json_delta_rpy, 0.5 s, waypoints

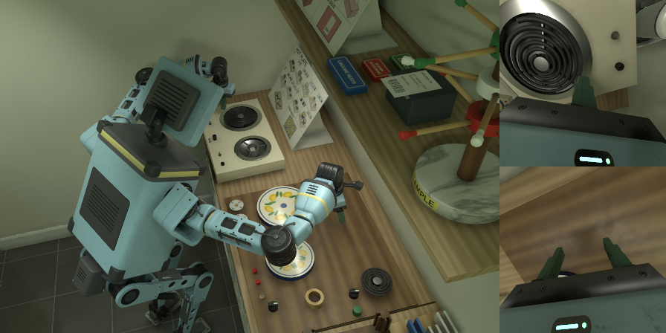R 514 -538 96, 20 -11 -97, -59 -80 -3, 74. L 616 221 108, -1 0 -100, -48 88 1, 0. Base. Camera -410 -1169 1420, 45 55 -70, 73 -68 -6

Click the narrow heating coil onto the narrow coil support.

{"right": {"position": {"x": -72.4, "y": -168.7, "z": 0.4}, "rotation": {"roll": 5.1, "pitch": 7.4, "yaw": -25.2}, "grip": 1.00}, "left": {"position": {"x": 0.2, "y": 0.1, "z": -0.1}}}
